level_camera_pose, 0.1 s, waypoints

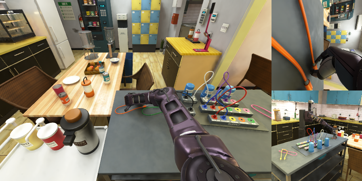R 43 584 598, 65 74 18, -28 0 96, 11, tips 13 23 104, 13 56 105, 6 36 62, -8 34 55, -18 33 50. Base. Head -37 38. Camera 595, 0 62 79, 100 0 0
R511646399565574518472500596011t500500500i500500500m500500500r500500500l500500500 B500500500 E500500

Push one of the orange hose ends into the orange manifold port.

R511646399565574518473500596005t500504500i500497500r500501499l500500499 E499500
